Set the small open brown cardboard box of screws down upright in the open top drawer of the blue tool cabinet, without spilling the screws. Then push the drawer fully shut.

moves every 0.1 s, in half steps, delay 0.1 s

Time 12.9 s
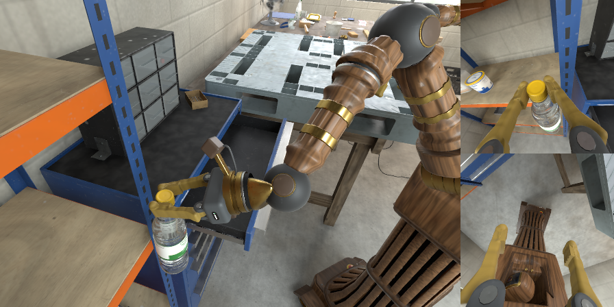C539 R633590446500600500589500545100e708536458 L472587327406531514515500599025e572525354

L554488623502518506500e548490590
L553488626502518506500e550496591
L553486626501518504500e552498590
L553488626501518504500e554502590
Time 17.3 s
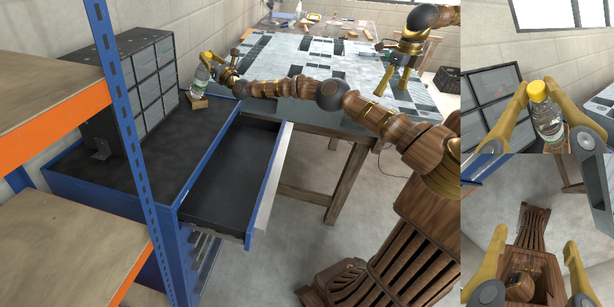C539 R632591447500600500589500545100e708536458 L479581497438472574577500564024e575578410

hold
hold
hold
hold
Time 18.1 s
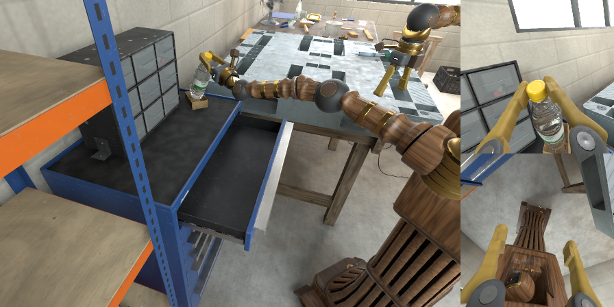C539 R633590447500600500589500545100e708536458 L479582497439472574577500564024e575578410

L514524472
L514512464e497534499
Re486516509 L516502457500498500500e506518506
L520492456501500502500e510510505
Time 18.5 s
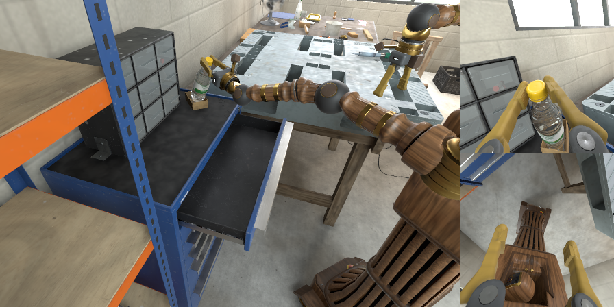C539 R633590447500600500589500545100e708536458 L480586496439472574577500564024e576579411

Re487522506 L519494454e506508505
L516496451
L513500454
L513496462
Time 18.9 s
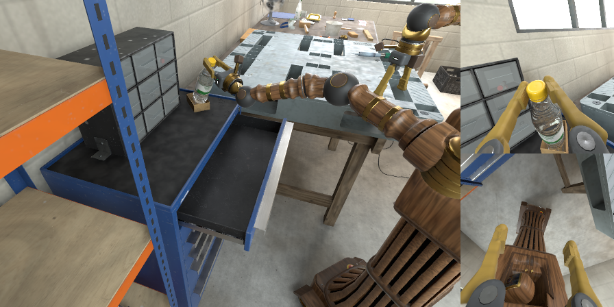C539 R633591447500600500589500545100e708536458 L483585491439472574578500563024e582574414

L511492475
hold
hold
hold
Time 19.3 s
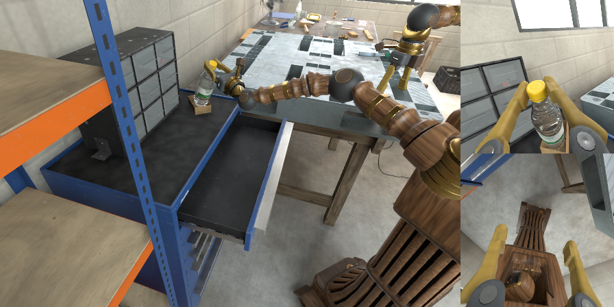C539 R633590447500600500589500545100e708536458 L484585487439472574577500564024e585572415

hold
hold
hold
L506492492
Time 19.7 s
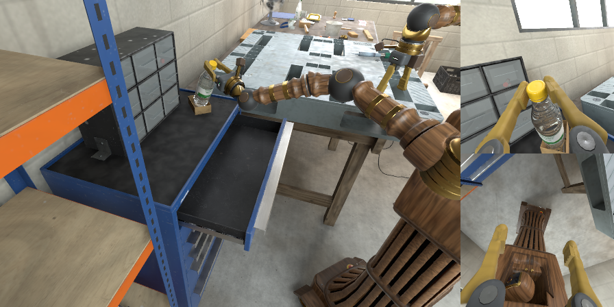C539 R633590447500600500589500545100e708536458 L484585487439472574577500564024e585572415

hold
hold
hold
hold
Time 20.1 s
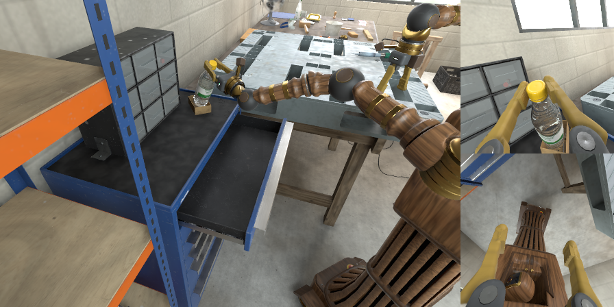C539 R633590447500600500589500545100e708536458 L484585487439472574577500564024e585571415

L507492489
L511492482
L515492468
L518494457
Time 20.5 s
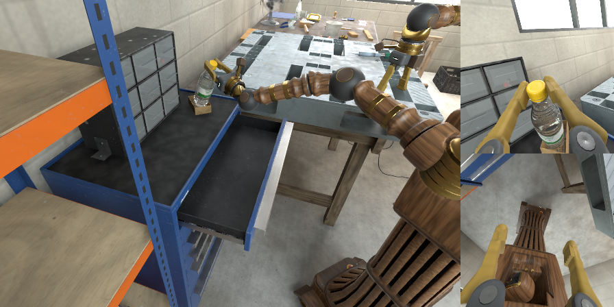C539 R633591447500600500589500545100e708536458 L484585487439472574577500564024e585571415

L522494449
L523494448
L525494446
L524494444
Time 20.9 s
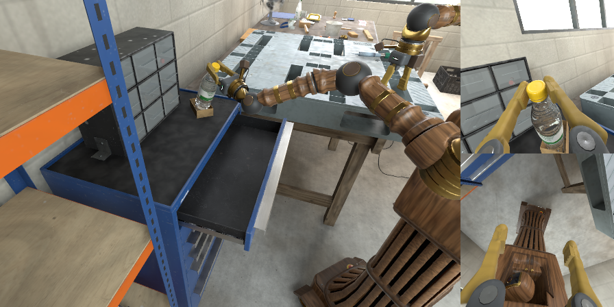C539 R633590447500600500589500545100e708536458 L487585480439472574577500564024e589567416

L524494444
L524494444
L523494447
L522494449
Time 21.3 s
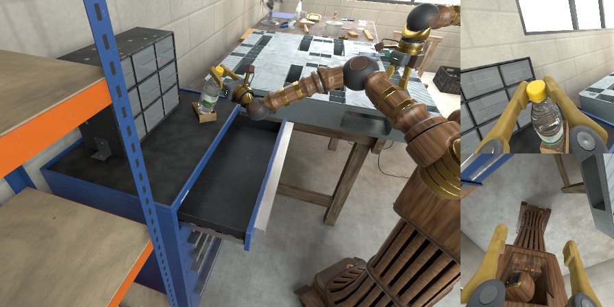C539 R633590447500600500589500545100e708536458 L491585471439472574577500564024e593563417

L518494457
L513492469
L508486481
L503476491
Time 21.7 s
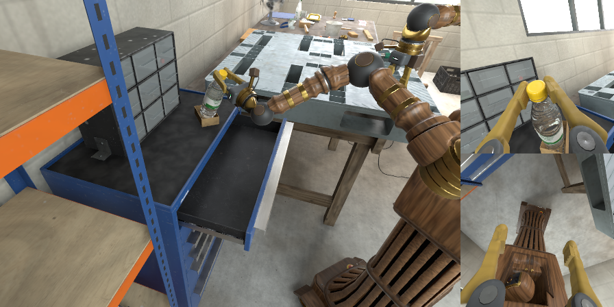C539 R633590447500600500589500545100e708536458 L493585464439472574577500564024e595561417

L501460497
L502448499
L502448499
L502458499
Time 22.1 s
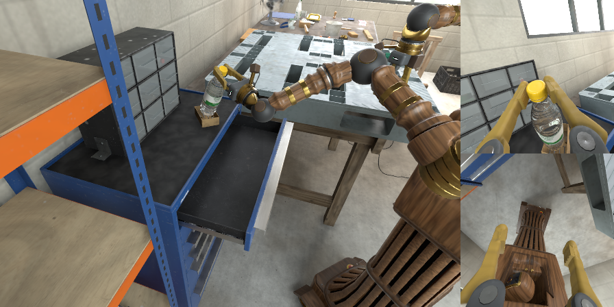C539 R633590447500600500589500545100e708536458 L493580464439472574577500564024e596559416

L501474497
hold
hold
hold
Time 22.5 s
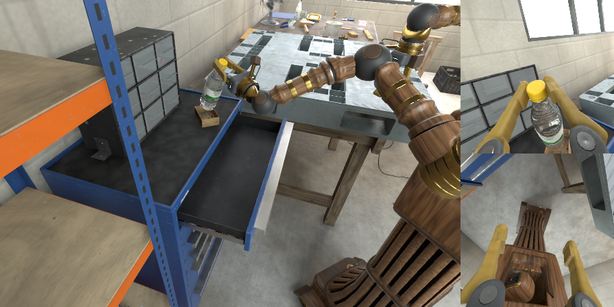C539 R633590447500600500589500545100e708536458 L493575464439472574577500564024e597556416

hold
L505494488500498500500
L505494477499498498500
L508496458497494497500
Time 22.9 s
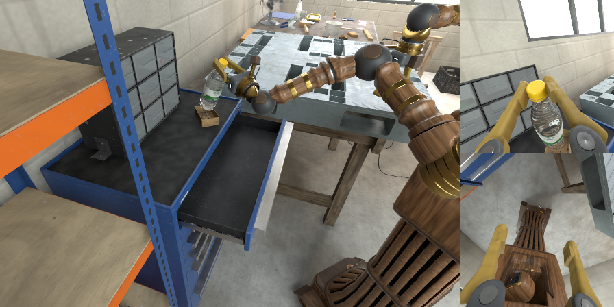C539 R633590447500600500589500545100e708536458 L493575464439472574577500564024e597556416

L507498437494490495500
L508498413491486492500e506482494
L510498394489482491500e510474491
L512500379488480489500
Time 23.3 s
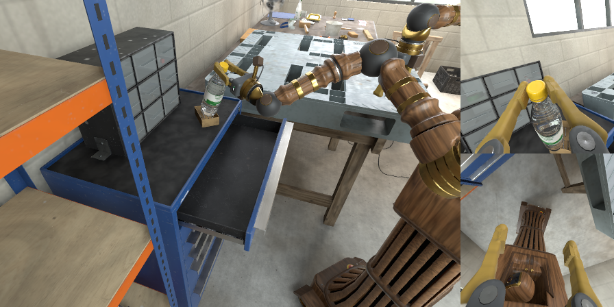C539 R633590447500600500589500545100e708536458 L494576455434477572574500568024e599552415

L513502370488480487500
L512502368488478487500
L512502366489478485500
L511500364489478485500e503472482
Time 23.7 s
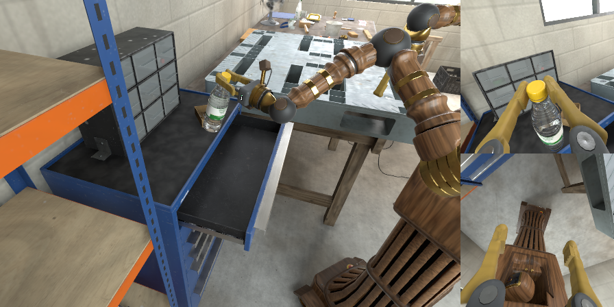C539 R633590447500600500589500545100e708536458 L496577435425488565565500576024e603545412

L509502363489478485500e497470478
L504502362489478487500e488474476
L500502363491478486500
L494504363492478488500
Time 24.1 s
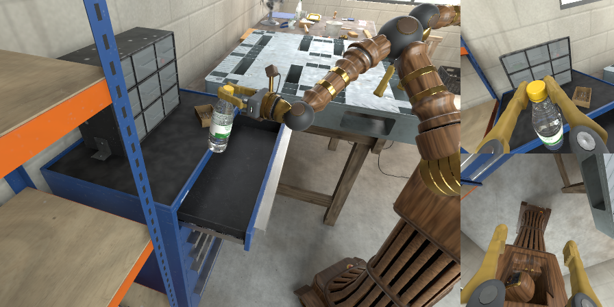C539 R633591447500600500589500545100e708536458 L497578413417500555555500583024e603538407

L488504365494478489500
L482506363494480489500
L475506363495480491500e446494469
L471506362496480493500e438498465
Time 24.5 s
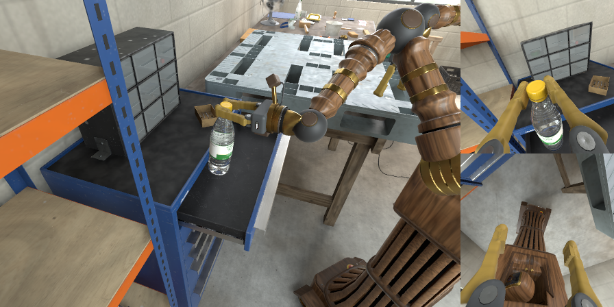C539 R633590447500600500589500545100e708536458 L495579391411508545545499589024e597533400

L465506364496480495500e433504462
L459506366499482496500e431510461
L454508368499482498500e430516459
L452508368499482498500
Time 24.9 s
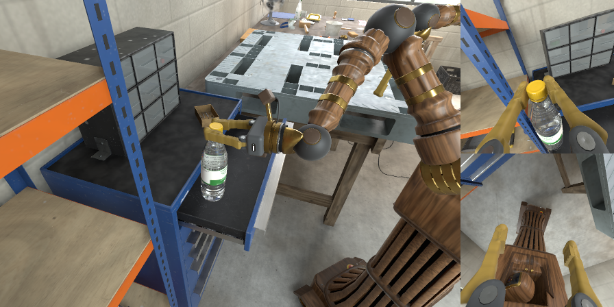C539 R633590447500600500589500545100e708536458 L489581369407513535535500594024e585531391

L452508368499482498500
L452506370499482498500
L452506370500482500500
L450506371500482500500e442528451
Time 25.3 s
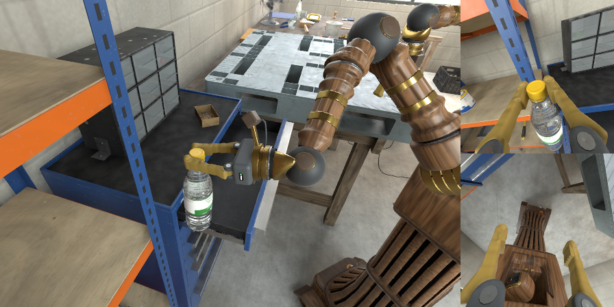C539 R633590446500600500589500545100e708536458 L481583348404514526526499597024e573533380

L447506374500484500500e446530448
L441508389499486498500e452534454
L433508410500486500500e457538463
L426506440500490500500e464538478
